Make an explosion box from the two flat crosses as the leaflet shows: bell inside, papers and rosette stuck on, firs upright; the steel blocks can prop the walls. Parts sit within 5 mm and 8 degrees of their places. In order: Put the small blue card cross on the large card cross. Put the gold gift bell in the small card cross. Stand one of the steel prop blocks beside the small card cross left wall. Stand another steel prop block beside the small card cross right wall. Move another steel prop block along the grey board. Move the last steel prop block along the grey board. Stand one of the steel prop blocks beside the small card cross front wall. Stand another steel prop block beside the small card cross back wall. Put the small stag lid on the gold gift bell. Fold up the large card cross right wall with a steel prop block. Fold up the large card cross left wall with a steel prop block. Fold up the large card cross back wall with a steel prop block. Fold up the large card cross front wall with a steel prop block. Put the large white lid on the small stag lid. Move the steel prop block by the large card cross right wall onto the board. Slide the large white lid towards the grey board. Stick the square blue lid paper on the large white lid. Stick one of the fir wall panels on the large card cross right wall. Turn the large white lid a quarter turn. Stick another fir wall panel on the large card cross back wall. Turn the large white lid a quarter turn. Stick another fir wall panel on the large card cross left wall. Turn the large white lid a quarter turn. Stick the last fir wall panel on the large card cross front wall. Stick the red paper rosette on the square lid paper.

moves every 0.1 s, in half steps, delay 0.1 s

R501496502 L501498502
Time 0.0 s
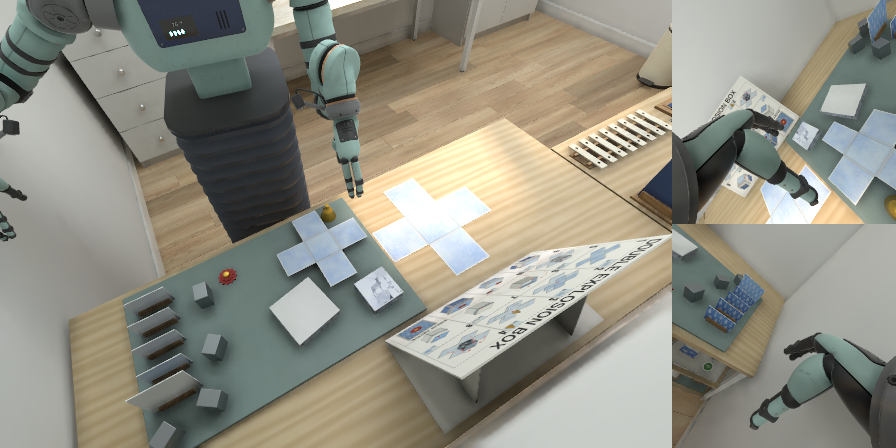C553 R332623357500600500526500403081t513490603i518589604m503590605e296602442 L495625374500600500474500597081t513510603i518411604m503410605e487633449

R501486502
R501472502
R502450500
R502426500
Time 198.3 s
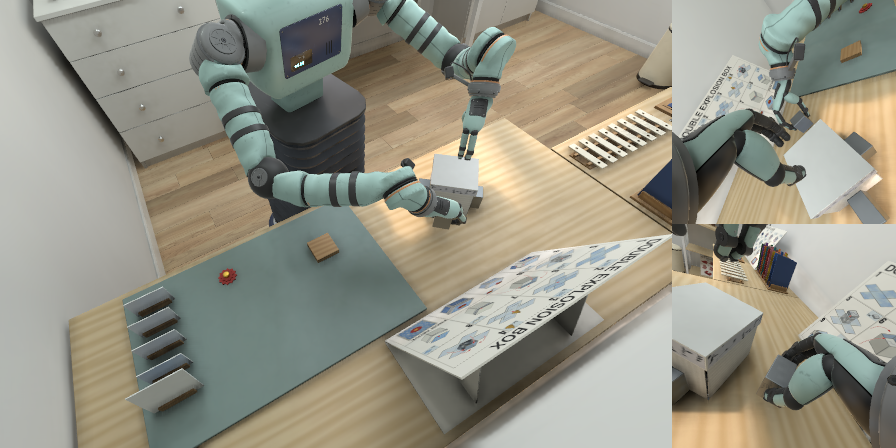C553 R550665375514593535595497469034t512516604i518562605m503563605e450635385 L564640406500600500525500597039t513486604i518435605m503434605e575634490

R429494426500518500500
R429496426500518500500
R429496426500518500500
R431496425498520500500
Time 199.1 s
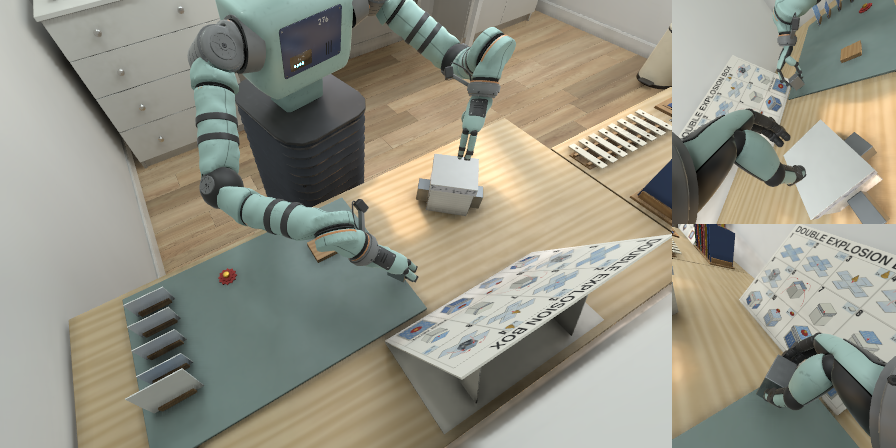C553 R519666341524593529582496444034t512516604i518562605m503563605e426633379 L563640406500600500525500597039t513486604i518435605m503434605e575634490

R443502444500516502500
R460510460500512500500
R480522479
R493530494
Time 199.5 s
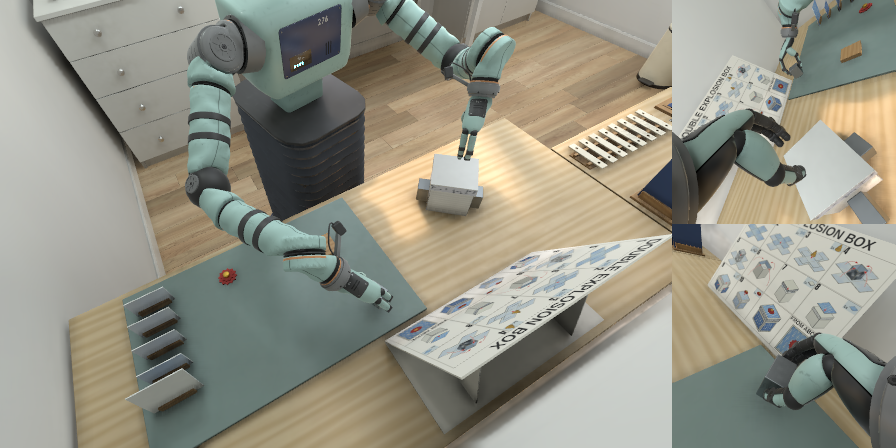C553 R507667328527592527575497434034t512516604i518562605m503563605e420632378 L563640406500600500525500597039t513486604i518435605m503434605e575634490

R500526502
R499516504
R499504504
hold
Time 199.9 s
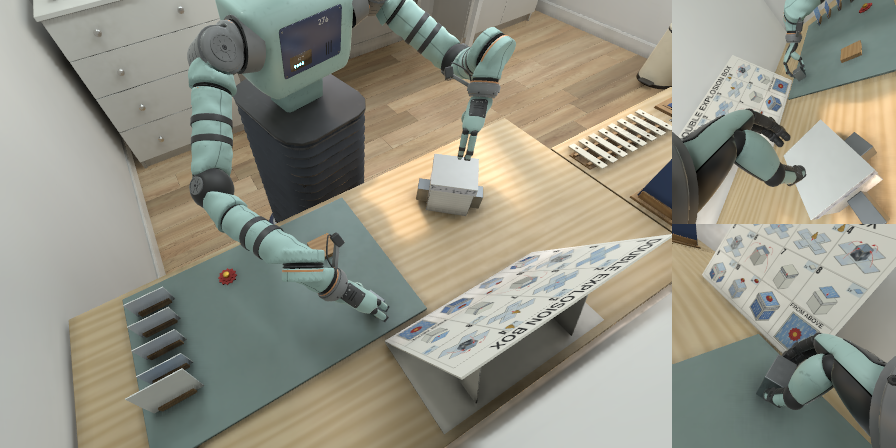C553 R506674327527592526575497434034t512516604i518562605m503563605e421634379 L563640406500600500525500597039t513486604i518435605m503434605e575634490

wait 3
R499498504t502521495i499486497m501493498
Rt501507499i500495499m500498499
Rt500499500i500501500m500501500
Rt500499500i500501500
Rt500498500i500501500m500502500
Rt500498500i500502500m500502500
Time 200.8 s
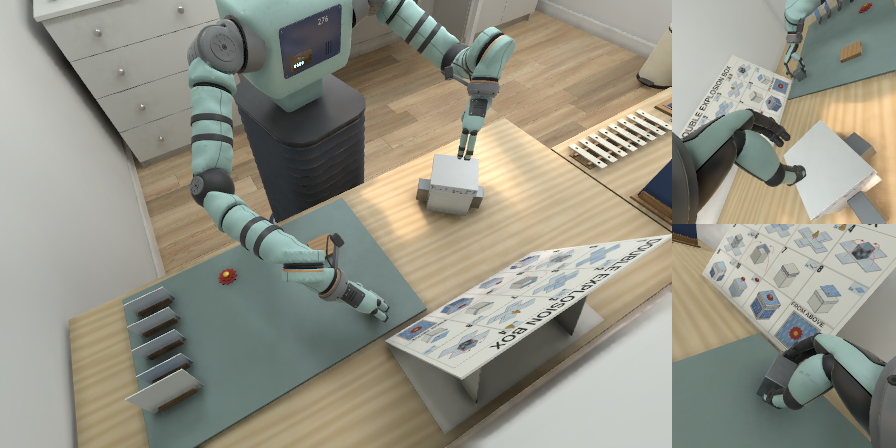C553 R506674327527593526575497434039t512514604i518565605m503565605e422634380 L563640406500600500525500597039t513486604i518435605m503434605e575634490

Rt500494500i500505500m500506500
Rt500493500i500509500m500507500
Ri500506500m500505500
Rt501498500i500502500
hold
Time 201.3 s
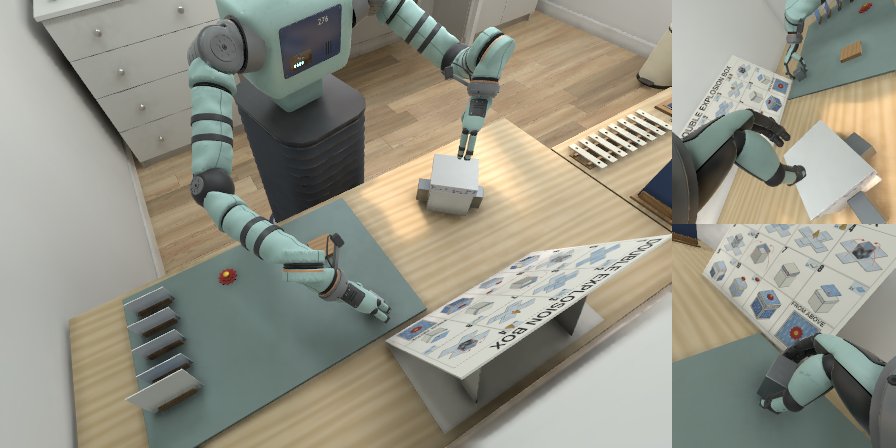C553 R506675327527593526575497434052t512507604i518572605m503571605e422634380 L563640406500600500525500597039t513486604i518435605m503434605e575634490

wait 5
R501496504
hold
hold
hold
Lt500502501i500497500
Lt500512501i500485499m500493500
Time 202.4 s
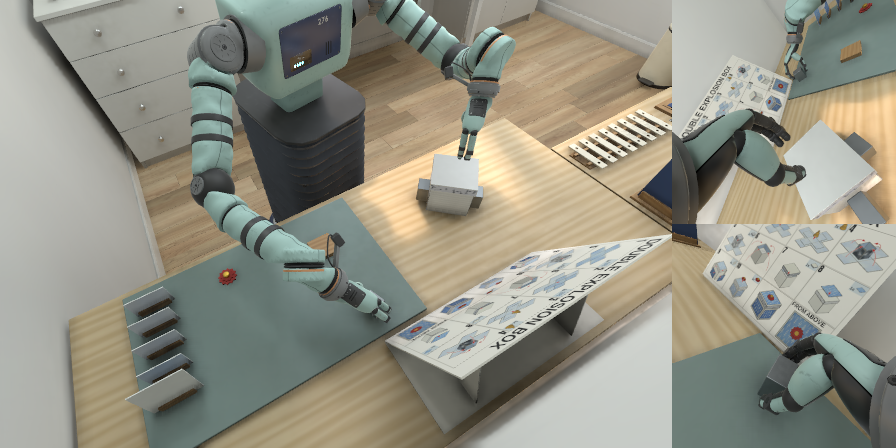C553 R507675327527593526575497434052t513507604i518571605m503572605e422635380 L563640406500600500525500597040t513486604i518435605m503434605e575634490

Lt498528497i500470493m500477497
Lt499535490i500462486m500467492
Lt500533485m500464487
Lt499521487i500482490
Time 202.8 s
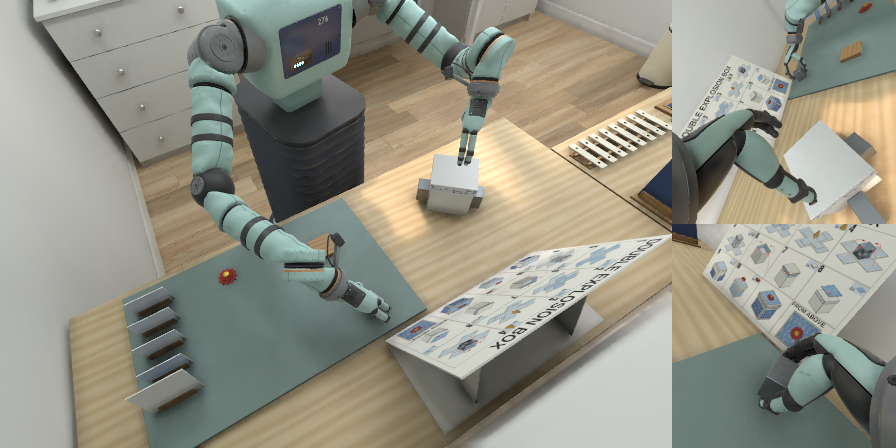C553 R507675327527593526575497434052t513507604i518571605m503572605e422635380 L563640406500600500525500597081t512516601i518402597m503409601e575634490

Lt501510492i500492495m500486492
Lt501504496
hold
R500494502 L500506502
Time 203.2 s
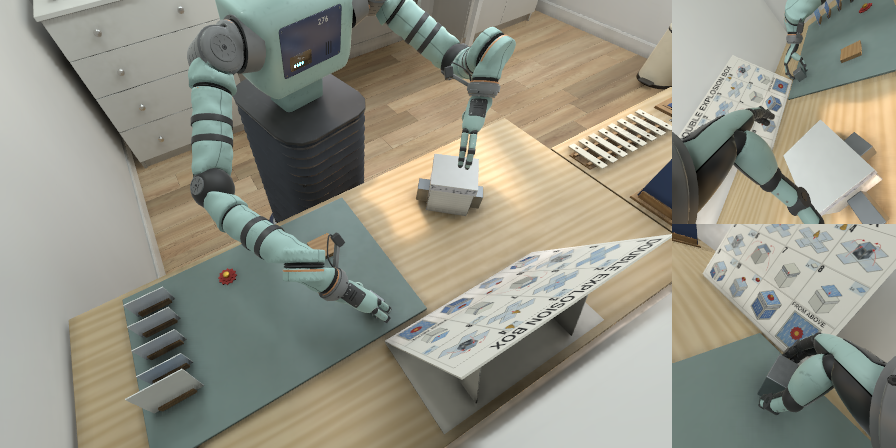C553 R507675327527593526575497434052t513507604i518571605m503572605e422635380 L563640406500600500525500597081t512531590i518390590m503390591e575634490

R498488500 L498522501
R494482499 L496538501
R494478499 L496554501
R493474496 L496554499
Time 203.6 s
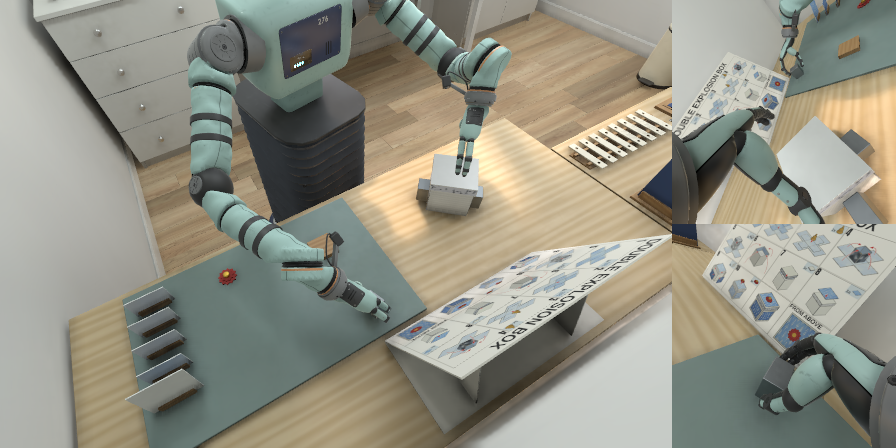C553 R506672327527593526575497434052t513507604i518571605m503572605e421634379 L563646406500600500525500597081t513531589i518390590m503389591e574637491

R492466492 L496542499
R490460491 L498532501
R488454491 L499528504e483518502
R487460493 L499526504e485518501
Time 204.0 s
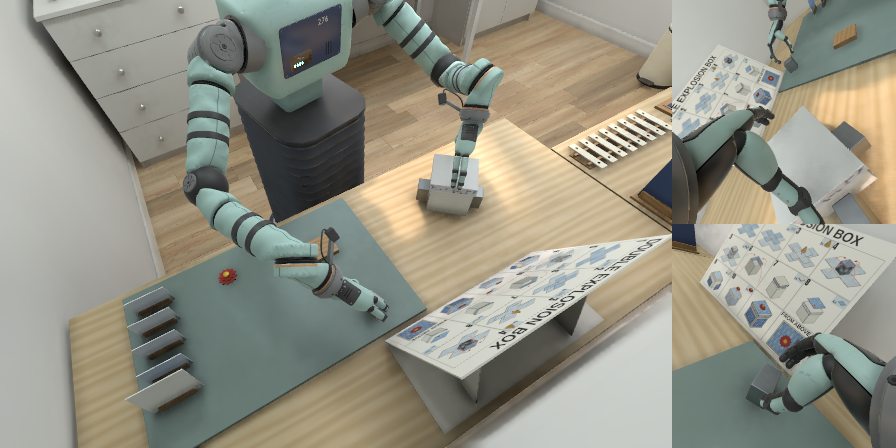C553 R504665325527593526575497434052t513507604i518571605m503572605e420631378 L562656405500600500525500597081t513531589i518390590m503389591e570642493

R493472496 L500522502e490512500
R496484499 L500514502e494508499
L500504502e497502497
R500496502
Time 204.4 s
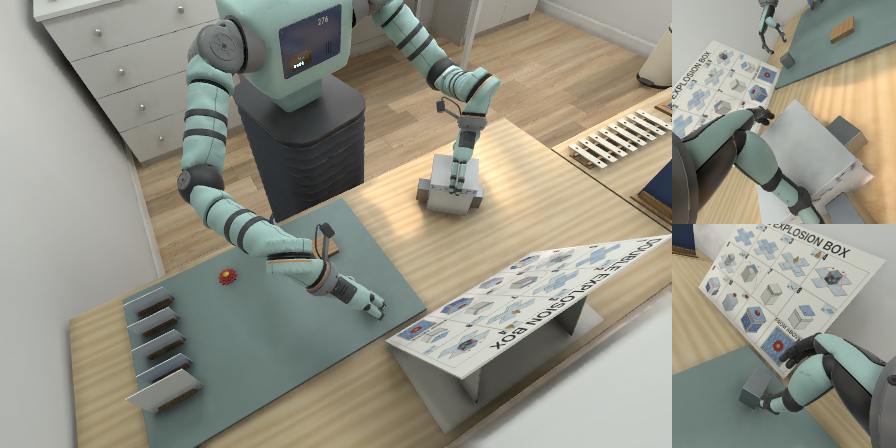C553 R502661323527593526575497434052t513507604i518571605m503572605e419628376 L562661405500600500525500597081t513531589i518390590m503389591e568645494

hold
Lt500495505i500506505m500506505
Lt500490508i500512509m500512509
Lt500489508i500513509m500513509
Lt500496504i500502501m500501500
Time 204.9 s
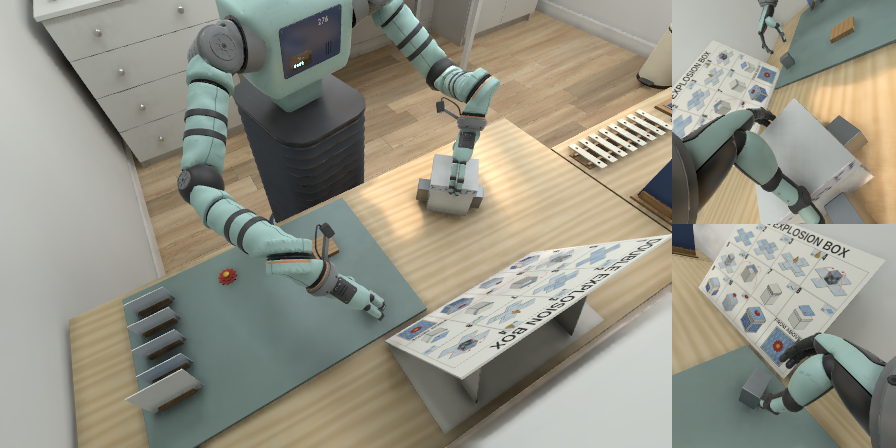C553 R502661323527593526575497434052t513507604i518571605m503572605e419628376 L562661405500600500525500597081t513528593i518395594m503394595e568646495

Lt500502498i499499498m500495496
hold
Lt500499500i500503502m500501501
Lt500497502
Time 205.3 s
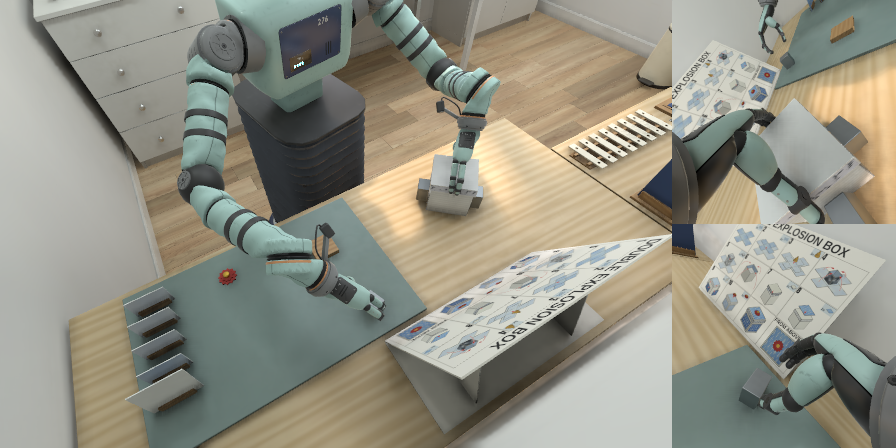C553 R502661323527593526575497434052t513507604i518571605m503572605e419628376 L562661405500600500525500597081t513527593i518396595m503394595e568645495

Lt500497502
Lm500502501
Lt500498501i500503501
L497498495m500502500
L494498482t500498501i500503502
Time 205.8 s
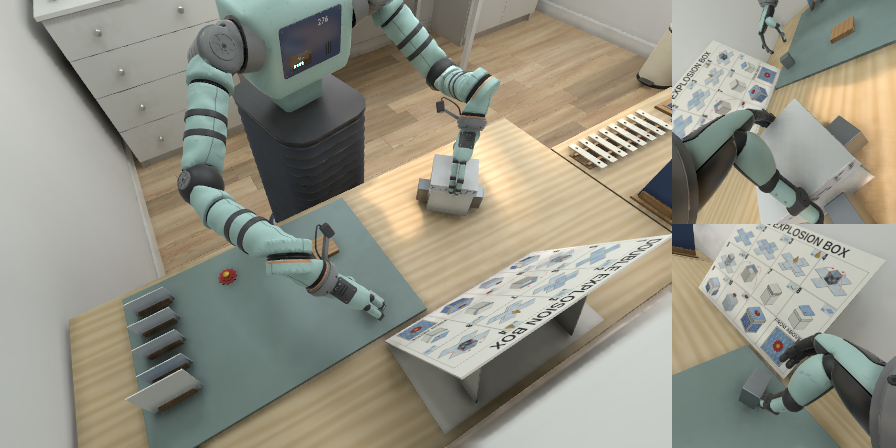C553 R502661323527593526575497434052t513507604i518571605m503572605e419628376 L562661405500600500525500597081t513525595i518398596m503398598e568645495

L491496469m500501501
L490498463
L489498458
L489498458
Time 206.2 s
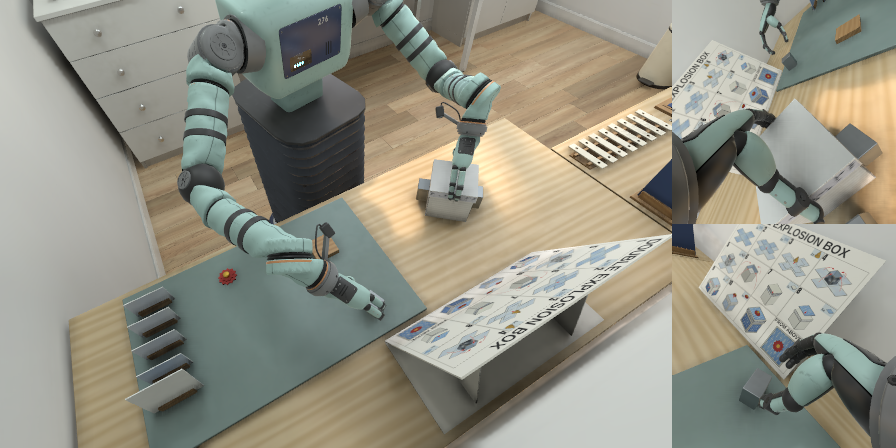C553 R503661323527593526575497434052t513507604i518571605m503572605e419628376 L561661399500600500525500597081t513524595i518398597m503399598e566644489

L489498460
L489496460
L486498462500502498500
L484498461500506500500
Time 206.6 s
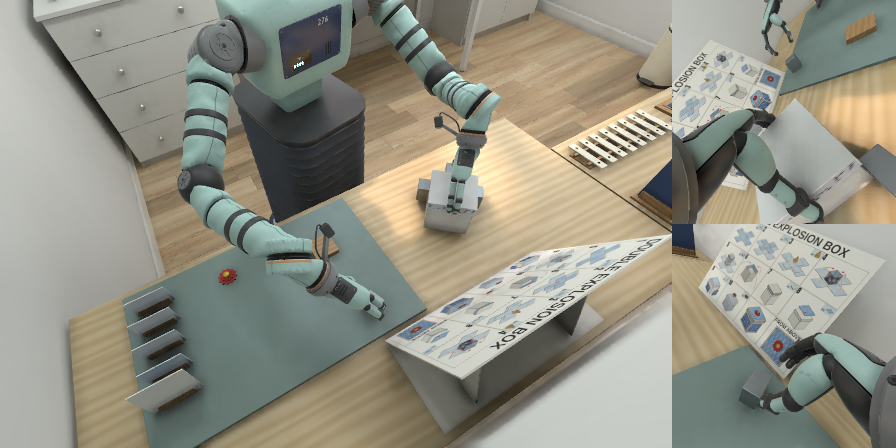C553 R502661323527593526575497434052t513507604i518571605m503572605e419628376 L558661390500600500525500597081t513524595i518398597m503399599e563641480

L481498469498510500500
L477498482498514500500
L475496492500520500500
L474496496500528500500
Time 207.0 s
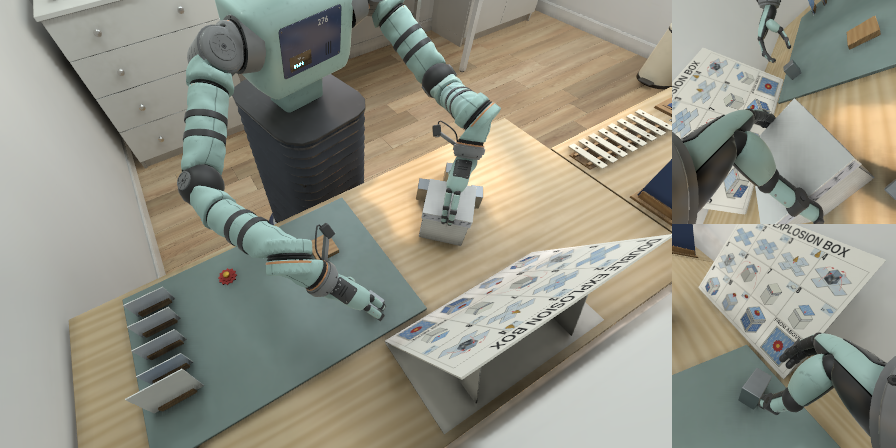C553 R502661323527593526575497434052t513507604i518571605m503572605e419628376 L554661383500600500532500595081t513524595i518398597m503399599e561638474

L472498498498530500500
L470498497498530500500
L468496497500530500500
L468496497500530500500
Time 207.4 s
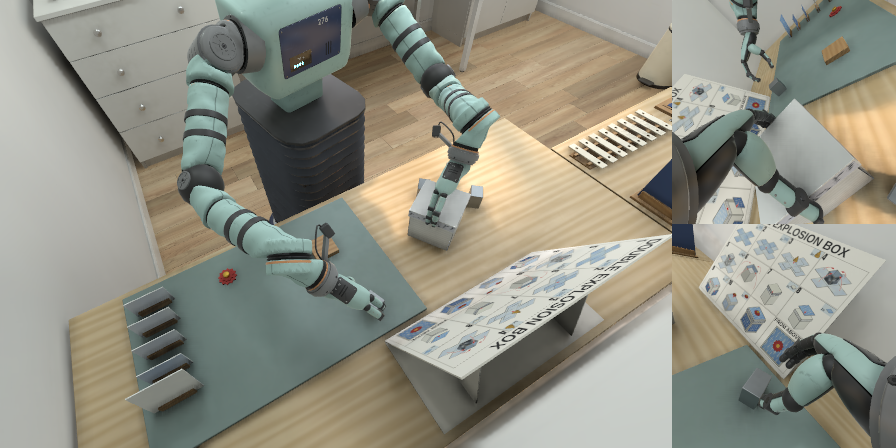C553 R502661323527593526575497434052t513507604i518571605m503572605e419628376 L548661381500600500552500585081t513524595i518398597m503399599e559636470

L468498497500530500500e491478477
L466498496500532500500e493474476
L467498499500532500500
L467498499500530500500
